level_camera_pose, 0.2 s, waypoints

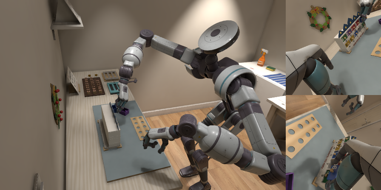R -139 774 1139, -45 89 -4, 26 9 -96, 37, tips 22 18 153, 22 97 155, 9 54 84. L 91 759 747, -15 99 3, 97 15 -20, 36, tips 22 -19 153, 21 -97 154, 9 -54 92. Base. Camera 909, 3 51 86, 100 -5 0
R465693535455589496526509404037t500500500i500500500m500500500 L523690437485599503597515480036t500500500i500500500m500500500 B500500500

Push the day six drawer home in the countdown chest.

R469693539454589495523507403037i500501500m500500507
